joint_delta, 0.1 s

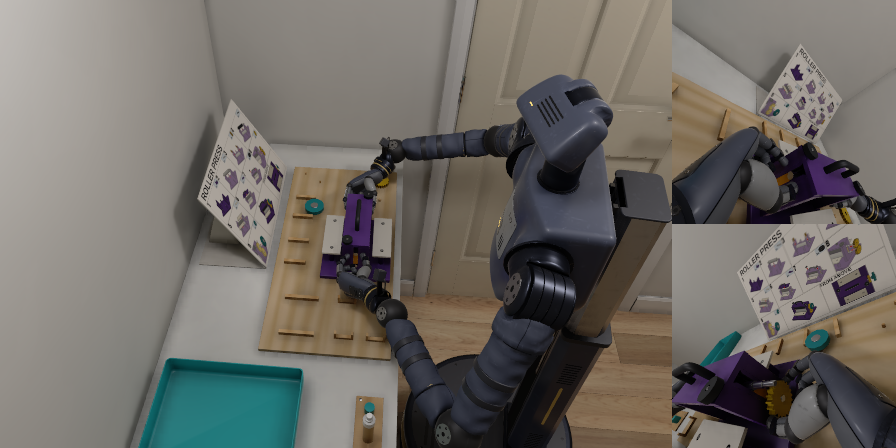R joints 7 51 -19 78 127 -56 -8, 482 -283 865, -17 93 -33, 98 11 -17, 31, tips 14 14 124, 14 76 126, 7 45 62, -10 43 56, -22 42 51. L joints 17 30 -57 109 -4 -19 127, 457 -66 914, 8 -98 -17, -98 -11 17, 14, tips 15 -26 124, 15 -67 125, 6 -44 74, -10 -40 66, -21 -39 60. Torso joints 735. Base. Camera 294 947 2147, 14 -67 -73, -98 -20 0

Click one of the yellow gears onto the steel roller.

R505501505482505484492495t501506500i501494500m500498512r500497510l501497509 L500494499498498496499501t500500500i500500500m500501499r500500500l500500500 B500500500
